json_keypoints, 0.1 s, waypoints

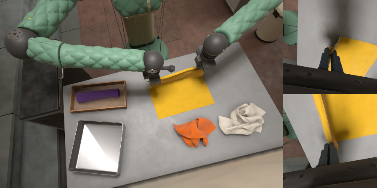R 680 -50 95, -11 -1 -99, 99 4 -11, 3. L 668 206 94, -11 -1 -99, 99 3 -11, 8. Base. Camera 1028 -109 830, -36 -2 -93, 21 97 -10
{"right": {"points": [692.7, -48.5, 214.5, 668.2, -50.3, 96.5, 691.0, -49.4, 94.0]}, "left": {"points": [681.5, 206.9, 213.7, 682.2, 206.4, 92.9, 654.5, 205.5, 95.9]}, "base": [0.0, 0.0, 0.000]}

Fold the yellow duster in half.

{"right": {"points": [758.2, -43.1, 219.1, 717.1, -46.0, 105.7, 741.3, -44.9, 99.6]}, "left": {"points": [746.4, 211.4, 217.8, 728.7, 210.3, 98.5, 705.3, 209.3, 104.4]}, "base": [0.0, 0.0, -0.001]}
